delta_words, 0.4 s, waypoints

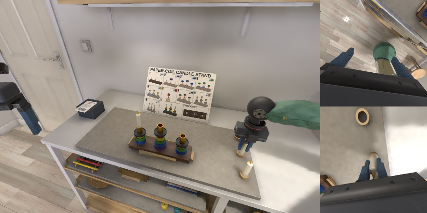R 367 513 451, 0 100 0, 95 0 -31, 19. L -377 258 285, 0 100 0, 100 0 4, 110. Camera 585, 0 55 84, 100 0 0

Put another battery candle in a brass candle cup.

R left 3 up 29 away 1 tipaway 0 close 19 L right 0 tipaway 0
